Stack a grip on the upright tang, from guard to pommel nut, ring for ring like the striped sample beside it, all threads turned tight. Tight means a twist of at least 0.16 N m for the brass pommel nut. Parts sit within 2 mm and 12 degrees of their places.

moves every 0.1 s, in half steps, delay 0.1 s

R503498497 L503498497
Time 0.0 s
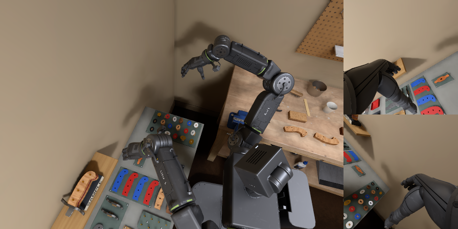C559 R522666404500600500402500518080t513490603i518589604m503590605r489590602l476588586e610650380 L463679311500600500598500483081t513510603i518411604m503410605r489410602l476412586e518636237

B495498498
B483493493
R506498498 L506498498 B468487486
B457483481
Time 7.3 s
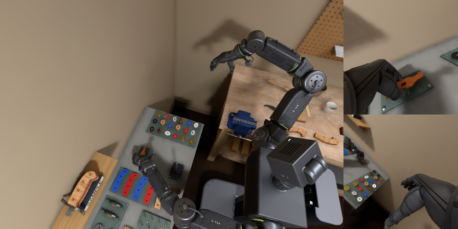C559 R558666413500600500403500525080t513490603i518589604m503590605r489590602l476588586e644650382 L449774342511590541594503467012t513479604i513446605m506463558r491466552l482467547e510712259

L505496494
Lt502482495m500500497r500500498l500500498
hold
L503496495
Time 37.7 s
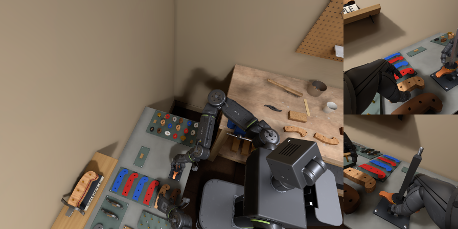C559 R503765318483591461406497534022t513516604i513563605m505537554r492535549l481535543e558703395 L489756280510592539593505464024t513486604i513436606m506464562r492466555l482467550e523692186

R509496524m500500505l501498505
R519492549
R529492583r500500502l500500502
R538494612l500500501e610488567
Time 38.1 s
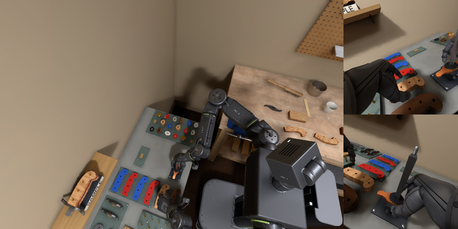C559 R504764321483591461406497534023t512515604i513564605m505537561r492534554l482532548e561702397 L489756280510592539593505464024t513486604i513436606m506464562r492466555l482467550e523692186

R543498629l500500501e631488569
R545502637e644490563
R544504641e649492551 Le497498505
R544506641e651498538
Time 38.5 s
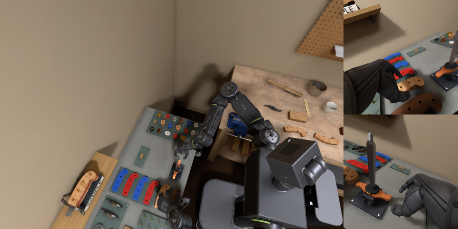C559 R509764339483591461406497534023t512514604i513564605m505537562r492534555l482532550e579701408 L490756281510592539593505464024t513486604i513436606m506464562r492466555l482467550e523691186

R544508639e648508527
R544508639
R544512639
R543512637501500502500
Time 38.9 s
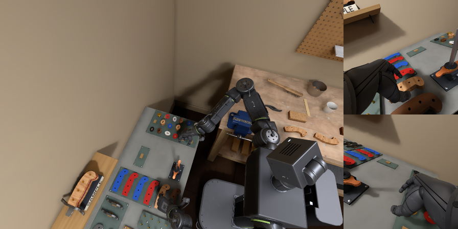C559 R516765361484591461406497533023t513514604i513564605m505537562r492534555l482532550e602701413 L490756281510592539593505464024t513486604i513436606m506464562r492466555l482467550e523691186

R538512620
R531510595
R520508561
R512504532
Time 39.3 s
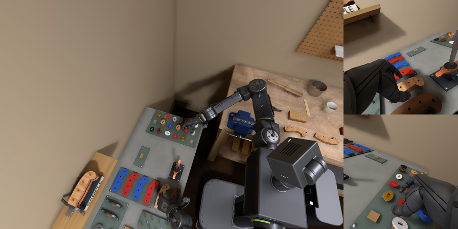C559 R521767380483590461406497533023t513514604i513564605m505537562r492534555l482532550e618703412 L490756281510592539593505464024t513486604i513436606m506464562r492466555l482467550e523691186

hold
hold
hold
hold
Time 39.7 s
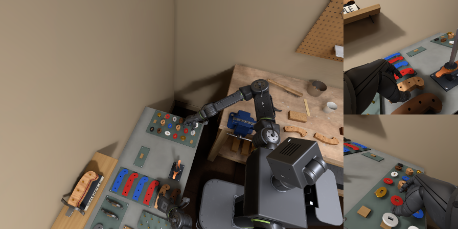C559 R522768384483590461406497533023t513514604i513564605m505537562r492534555l482532550e620704412 L490756281510592539593505464024t513486604i513436606m506464562r492466555l482467550e523691186

R494510500500502500500
R486522502
R482536503
R486540502
R492536500
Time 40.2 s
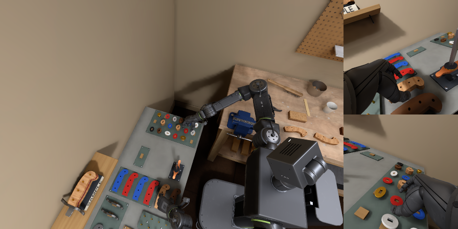C559 R521770385483590461406497534023t513514604i513564605m505537562r492534555l482532550e618703413 L490756281510592539593505464024t513486604i513436606m506464562r492466555l482467550e523691186

R498524499t500503500i500498500
Rt500505500i500496500
R501504498i500496500
Rt500504500i500496500
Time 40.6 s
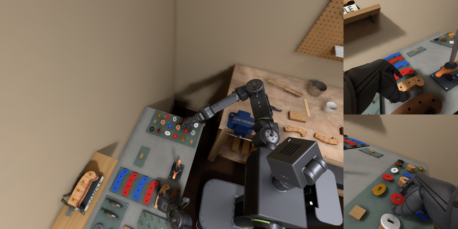C559 R520775385483590461406497534020t513516604i513562605m505537562r492534555l482532550e614704413 L490756281510592539593505464024t513486604i513436606m506464562r492466555l482467550e523691186

Rt500504500i500496500m500500501
Rt500504500i500496500
Rt500501500i500498500
Rt501507498i501493498m500500499r500500499l500500499
Rt501512497i502487497m500500497r500500497l500500498
